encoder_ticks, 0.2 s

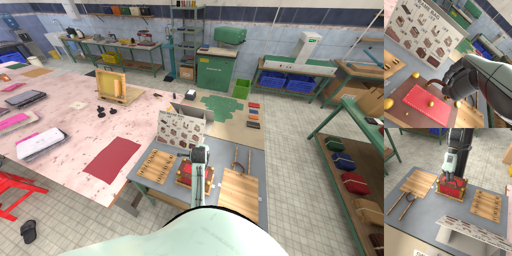R joints -21 2 126 -7 -93 12, 517 164 219, -1 2 -100, 99 12 -1, 8, tips 20 43 148, 31 70 149, 9 69 150, -13 50 69. Torso joints 766. Base. Head 23 46. Camera 105 32 940, 64 27 -72, 39 -92 0
1806,2072,3486,1963,993,2186,8,20,43,148,31,70,149,9,69,150,-13,50,69,766,0,0,2048,2310,2569

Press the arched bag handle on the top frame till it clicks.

1806,2072,3486,1963,993,2186,0,20,48,147,30,68,149,8,66,149,-13,50,68,767,0,0,2048,2309,2569
